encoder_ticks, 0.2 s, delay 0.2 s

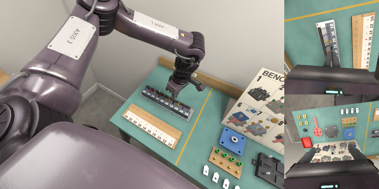R joints -25 140 23 98 -70 42 127, 482 -353 322, 0 0 -100, 0 100 0, 110. L joints 103 25 -119 90 -67 11 -130, 513 127 102, 0 0 -100, -97 25 0, 4. Torso joints 821. Base. Head 35 54. Camera 116 40 641, 47 33 -81, 57 -82 0
1767,3640,2313,3165,1249,2523,3495,110,3218,2338,695,3076,1289,2174,570,4,821,0,0,2048,2445,2667

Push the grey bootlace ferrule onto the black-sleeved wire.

1767,3640,2313,3164,1249,2523,3495,110,3211,2336,692,3071,1295,2171,568,0,821,0,0,2048,2444,2667
